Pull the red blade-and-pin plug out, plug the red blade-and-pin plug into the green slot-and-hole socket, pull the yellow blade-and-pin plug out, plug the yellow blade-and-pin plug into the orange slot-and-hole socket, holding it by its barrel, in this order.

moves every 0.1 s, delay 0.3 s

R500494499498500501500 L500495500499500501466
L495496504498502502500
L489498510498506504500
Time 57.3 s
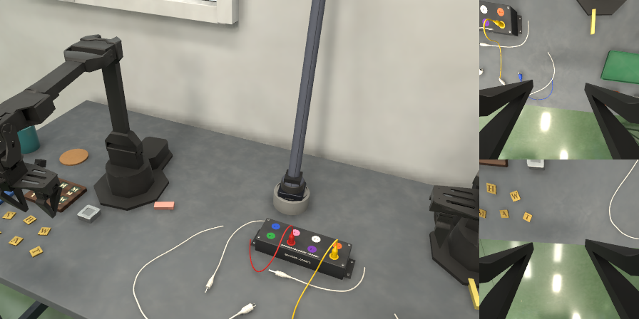C535 R397649402500600502596500473066 L594631363501600501596499472066

L479501517496512506500
L470504524495519508500
L462506531494525510500
L456509537493530511500
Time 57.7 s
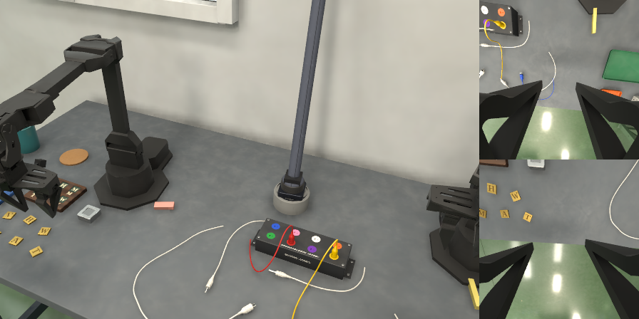C535 R397649402500600502596500473066 L592632363501600501595500470038

L454511542493532512500
L453513544493534513500
L453517545493534513500
L454523544494534513500
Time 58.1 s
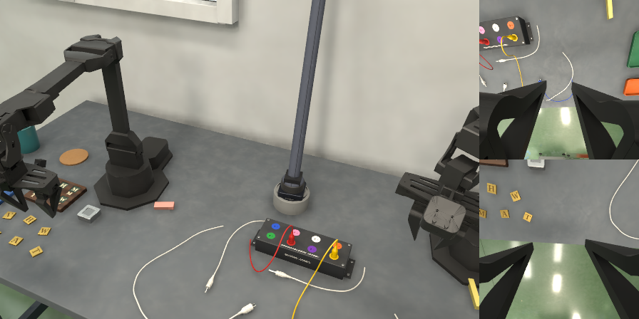C535 R397649402500600502596500473066 L580636372492600497584505446032

L454526544494534512500
L455529544494534512500
L456530545494534512500
L457529546494534512500
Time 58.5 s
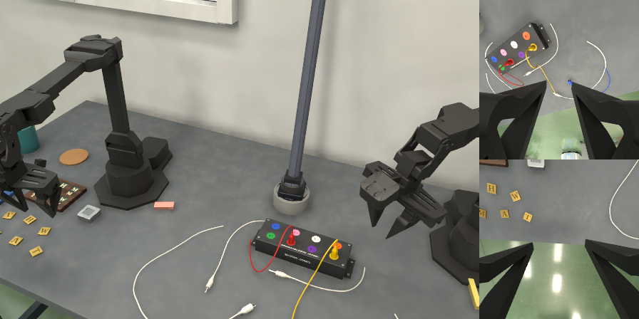C535 R397649402500600502596500473066 L566643386478598496557509418032

L459529547494533513500
L460531546494533513500
L465531542495530512500
L471529536496526510500
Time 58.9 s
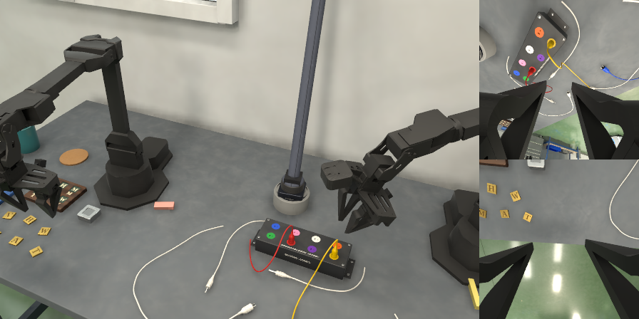C535 R397649402500600502596500473066 L552653400466594500521508403032

L478525528497520508500
L484521521498513506500
L489515515499508504500
L494509510
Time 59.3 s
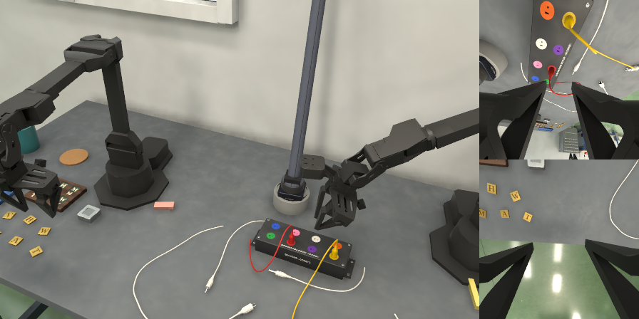C535 R397649402500600502596500473066 L542663412457590508488502401032

L496504506
hold
hold
hold
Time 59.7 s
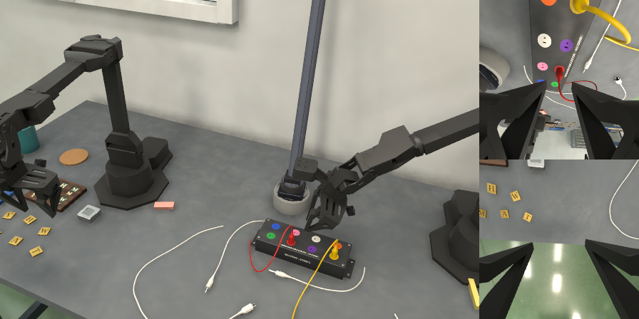C535 R397649402500600502596500473066 L539669416455589510479501402032

L498497503
L493499504500499502500
L487503505500498503500
L482511505500497503500
L478516505500496503500
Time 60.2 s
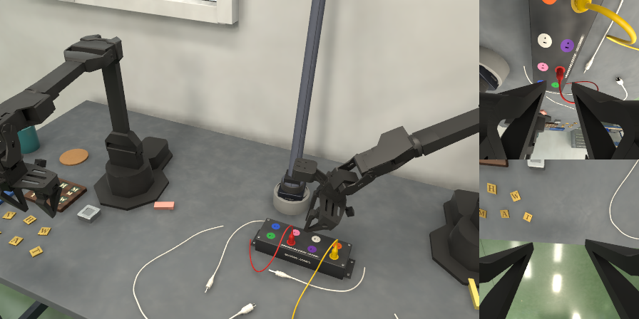C535 R397649402500600502596500473066 L539670417455589510479501402032

L477517504500496503500
L478516505
L481512504500498504500
L484507503500499504493
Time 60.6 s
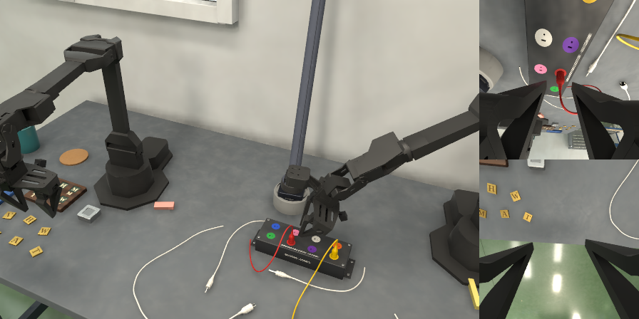C535 R397649402500600502596500473066 L536676418455589509483501402032

L487502503
hold
L491494503
hold
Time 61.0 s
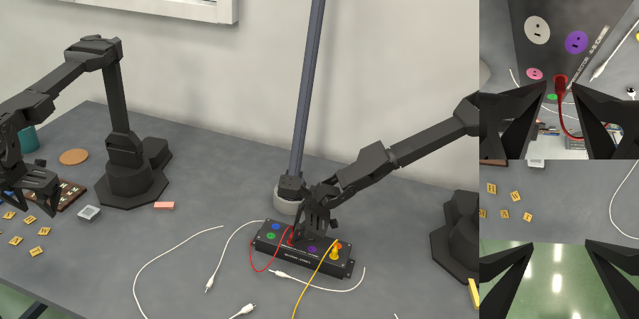C535 R397649402500600502596500473066 L532682418454589508485501401028

hold
L492491502500500503475
hold
hold
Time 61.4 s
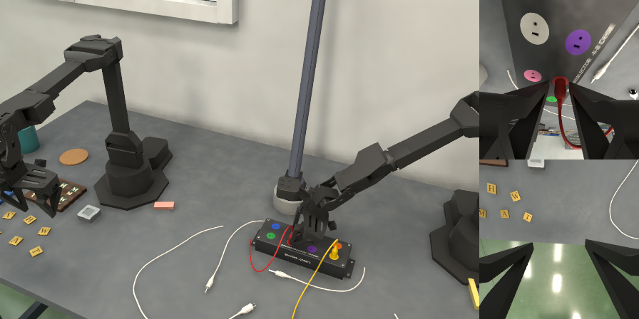C535 R397649402500600502596500473066 L532684419454589508485501401025

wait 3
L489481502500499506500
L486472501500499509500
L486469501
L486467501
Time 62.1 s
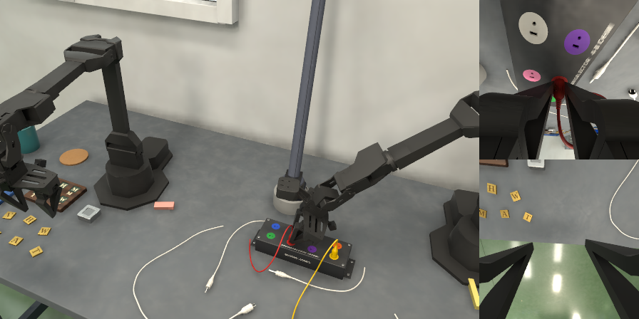C535 R397649402500600502596500473066 L532684418454589507485500401013

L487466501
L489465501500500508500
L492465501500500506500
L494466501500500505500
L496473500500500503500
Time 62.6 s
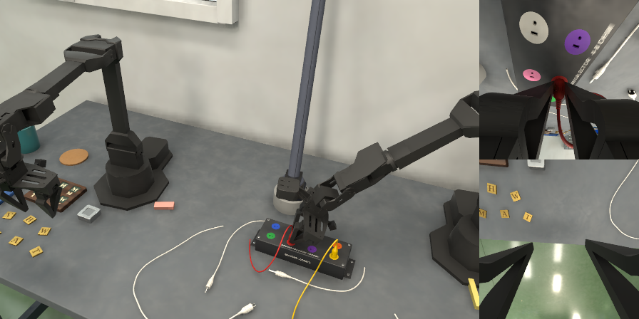C535 R397649402500600502596500473066 L532683418454589507486501401013

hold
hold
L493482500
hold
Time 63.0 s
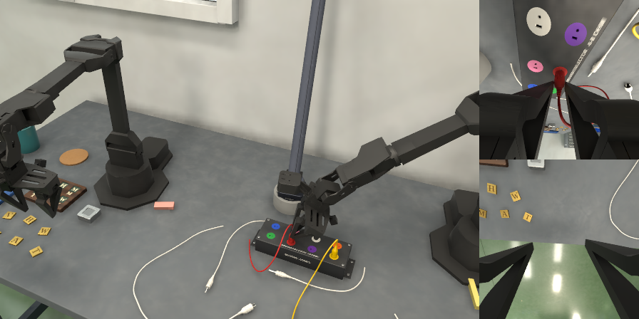C535 R397649402500600502596500473066 L532679418454588507485501401014

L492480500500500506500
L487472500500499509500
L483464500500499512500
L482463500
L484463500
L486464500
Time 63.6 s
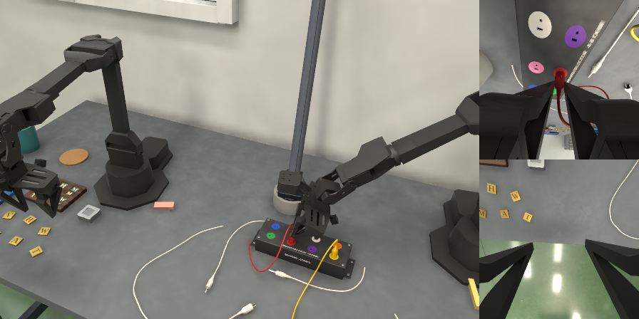C535 R397649402500600502596500473066 L532679418455589507485501401012

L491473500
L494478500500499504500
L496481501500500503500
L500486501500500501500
